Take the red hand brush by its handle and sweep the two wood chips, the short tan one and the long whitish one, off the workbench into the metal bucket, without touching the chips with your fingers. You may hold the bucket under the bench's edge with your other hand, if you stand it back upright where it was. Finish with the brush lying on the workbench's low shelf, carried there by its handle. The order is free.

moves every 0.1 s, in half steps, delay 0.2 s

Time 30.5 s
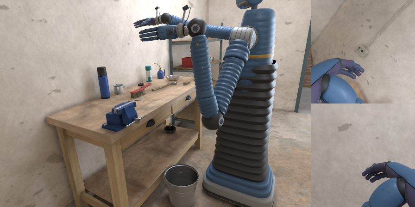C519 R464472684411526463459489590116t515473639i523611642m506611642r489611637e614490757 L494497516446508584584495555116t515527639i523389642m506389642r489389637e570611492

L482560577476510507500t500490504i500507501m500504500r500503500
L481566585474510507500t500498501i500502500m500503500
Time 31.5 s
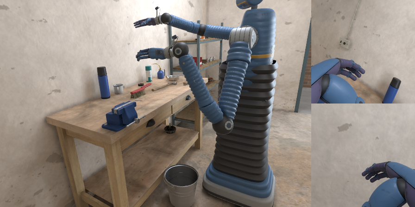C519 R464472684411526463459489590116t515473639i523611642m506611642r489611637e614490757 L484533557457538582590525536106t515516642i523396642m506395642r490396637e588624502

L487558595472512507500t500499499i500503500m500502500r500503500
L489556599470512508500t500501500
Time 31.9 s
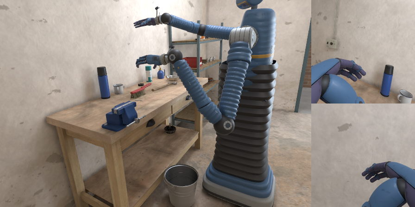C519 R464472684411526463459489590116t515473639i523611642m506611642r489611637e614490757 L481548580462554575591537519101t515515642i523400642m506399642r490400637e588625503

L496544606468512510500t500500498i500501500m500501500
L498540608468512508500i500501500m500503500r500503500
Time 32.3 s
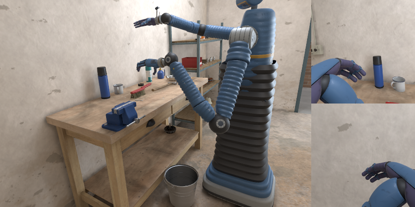C519 R464472684411526463459489590116t515473639i523611642m506611642r489611637e614490757 L479559602464568564589545502095t515513641i523403643m506403642r490403637e580623505

L504532612466514510500t500499502i500501500m500502500r500502500
L508526614466514510500t500501499i500501500m500503500r500502500
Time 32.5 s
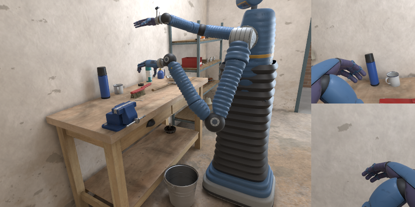C519 R464472684411526463459489590116t515473639i523611642m506611642r489611637e614490757 L479563610465573558588547494087t515508643i523407643m506405642r490405637e574621508

L510526616466514508500t500500502i500502500r500504500
L512522620464514508500t500501499i500501499r500501500
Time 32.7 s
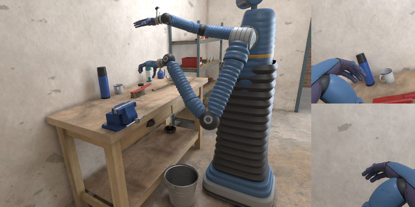C519 R464472684411526463459489590116t515473639i523611642m506611642r489611637e614490757 L479567622465579551586549484089t515511644i523407643m506407642r490406637e567619513

L512520620464514510500t500497498i500503500m500504500r500504500
L512516614466514510500t500497500i500502500m500502500
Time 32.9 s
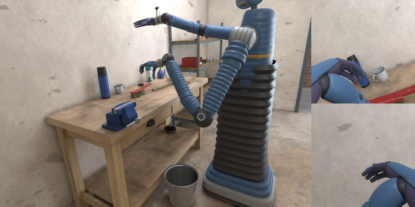C519 R464472684411526463459489590116t515473639i523611642m506611642r489611637e614490757 L480570634465584542584548473084t515508644i523410642m506408642r490408637e559617521

L512516606468514508500t500485502i500508500m500504500
L510510582476512507500t500499499i500501500m500502500
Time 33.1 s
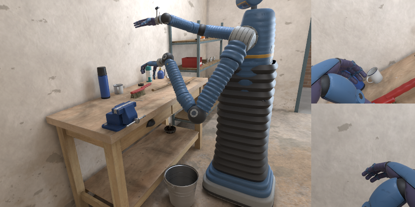C519 R464472684411526463459489590116t515473639i523611642m506611642r489611637e614490757 L481573648463588530579547461080t515506644i523411642m506410642r490411637e552615529

L509506556484508505500t500502497
L507500528492504502500
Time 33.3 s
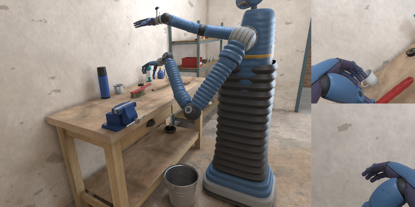C519 R464472684411526463459489590116t515473639i523611642m506611642r489611637e614490757 L482574654463589525577545455072t515501644i523415642m506412642r490411637e548613536

Lt500496502i500504500m500503500
L502496500t500499500i500500499m501500500
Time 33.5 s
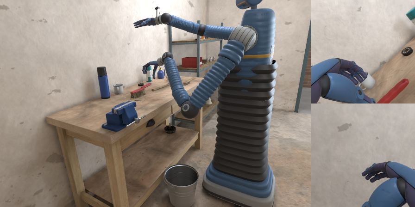C519 R464472684411526463459489590116t515473639i523611642m506611642r489611637e614490757 L482575657462590523576544453078t515505642i523412642m506412642r490411637e546612539

Lt500501500i500499500m500499500
hold
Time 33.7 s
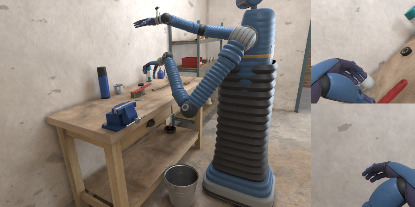C519 R464472684411526463459489590116t515473639i523611642m506611642r489611637e614490757 L482575657462590523576544452073t515503643i523415642m506414642r490411637e546612539

hold
hold
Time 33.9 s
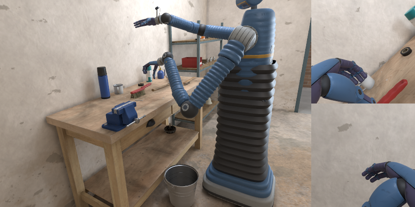C519 R464472684411526463459489590116t515473639i523611642m506611642r489611637e614490757 L482575658462590523576544452078t515505642i523412642m506412642r490411637e546612539

L506492500
hold
hold
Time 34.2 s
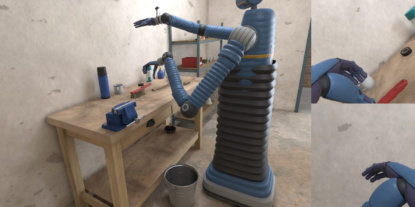C519 R464472684411526463459489590116t515473639i523611642m506611642r489611637e614490757 L482575657462590523576544452078t515505642i523412642m506412642r490411637e546612539

hold
L490516503508502496500i500503500m500503500r500503500
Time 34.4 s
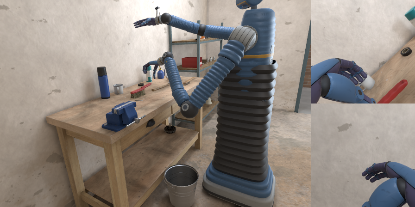C519 R464472684411526463459489590116t515473639i523611642m506611642r489611637e614490757 L483574657462590523576544453078t515505642i523412642m506412642r490411637e546612539

L476538505517502489500t500496500i500505500m500505500r500505500
L464558506523502485500t500493501i500505500m500505500r500505500e537524480
L460564508527502485500t500491501i500505500m500505500r500505500e539524482
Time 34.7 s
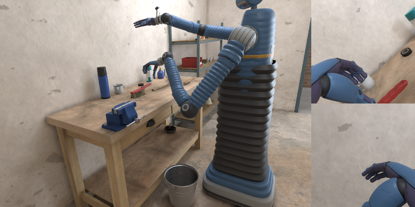C519 R464472684411526463459489590116t515473639i523611642m506611642r489611637e614490757 L481577658464590526577544453076t515505642i523414642m506414642r490413637e549614538

L466560510521502487500t500495501i500505500m500505500r500505500
L477552513514502491500t500495501i500505500m500505500r500505500
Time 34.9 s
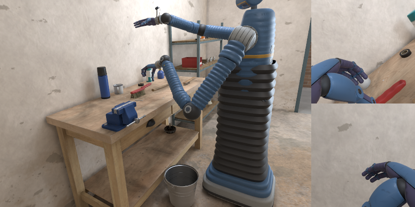C519 R464472684411526463459489590116t515473639i523611642m506611642r489611637e614490757 L477584659470589534579543457068t515500643i523417642m506417642r490416637e553616536

L485542517508500496500t500495501i500505500m500505500r500505500
L489538519i500505500m500505500r500505500
